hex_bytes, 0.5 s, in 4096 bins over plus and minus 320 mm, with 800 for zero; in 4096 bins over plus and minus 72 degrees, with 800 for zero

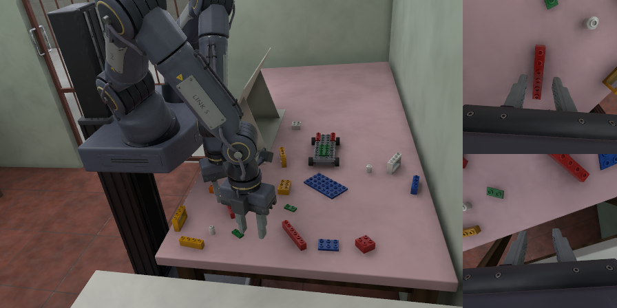R -32 581 657, 0 100 0, 87 0 -50, 38. L -99 632 864, 0 100 0, -98 0 -22, 38. Base. Camera 1417, -7 50 86, 99 14 0

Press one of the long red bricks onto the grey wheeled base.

800800800800800800A7880B7EF85E8007FD7F6A78800800800
